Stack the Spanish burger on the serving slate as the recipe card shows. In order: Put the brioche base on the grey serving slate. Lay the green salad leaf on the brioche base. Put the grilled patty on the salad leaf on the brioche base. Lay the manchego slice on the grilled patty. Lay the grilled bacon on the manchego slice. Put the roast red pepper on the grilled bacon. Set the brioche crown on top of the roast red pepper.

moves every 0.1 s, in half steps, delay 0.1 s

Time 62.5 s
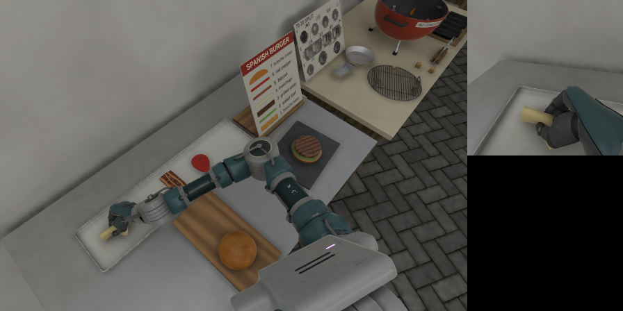C556 R415717323458581460432500573000t518539623i517554623m506544569r490540561l479540556e527661357

Rm500500497l500500498
Ri502482492m500500497r500501497l500501498
Rt499519492i501482491m500500497l500501498
Rl500501498
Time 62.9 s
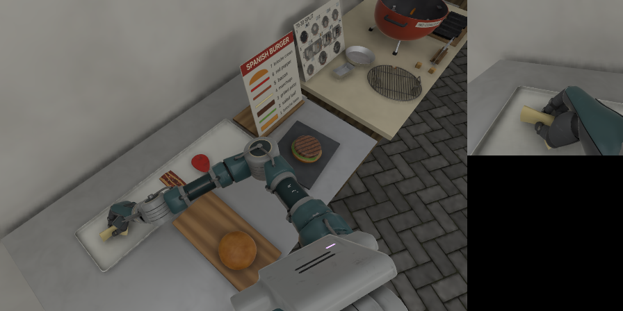C556 R415717323458581460432500573000t519538623i518553624m506544565r490541558l479541553e527661357

Rm500501498r500501498l500501498
hold
Rr499501499
Rr499501499
hold
R503510499r500501500
R503502499
R504492500
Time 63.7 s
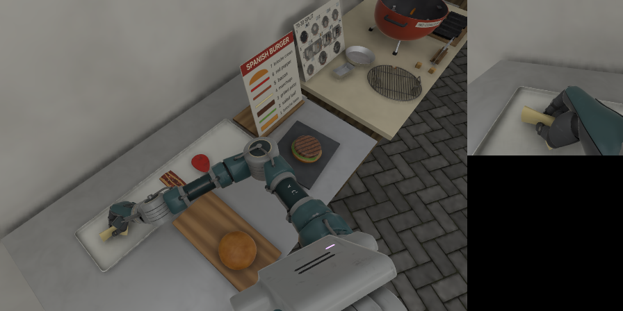C556 R414717323458581460432500573000t518538623i517553624m506545563r490543556l478542551e527661357

R506476501
R508458502t500516494i503485494
R514448503t499509497i501492497e514464513
R520446505t499507498i501494498e517460515
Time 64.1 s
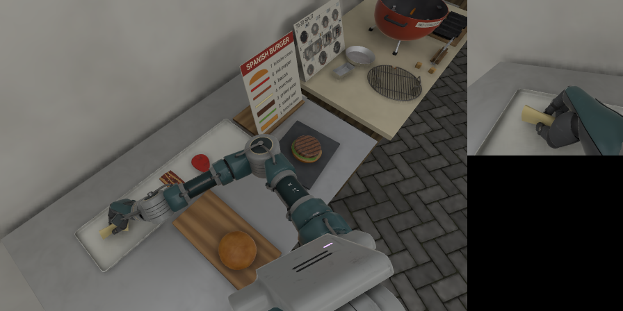C556 R416711324458582460432500573000t518538623i517554624m506545563r490543556l478542551e529657359

R522452509e522464515
R521462508
R513478504i501493498
hold
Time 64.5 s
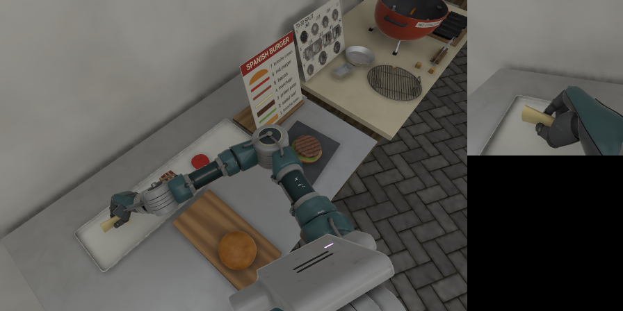C556 R420702326458582460432500573000t517538623i516554624m506545563r490543556l478542551e533651361

hold
hold
R501500498i501494498
Rt499507498
R510490503500502500500t499506498i501495498
